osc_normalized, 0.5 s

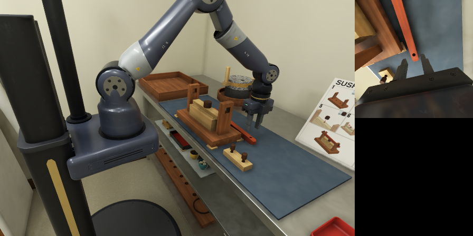R 534 -199 80, 0 1 -100, 98 -20 0, 37. Base. Camera -109 -616 471, 49 74 -46, 84 -54 2

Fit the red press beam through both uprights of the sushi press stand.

[-0.007, -0.039, -0.086, -0.001, -0.003, -0.005, 0.33, 0.000, 0.000, 0.000]
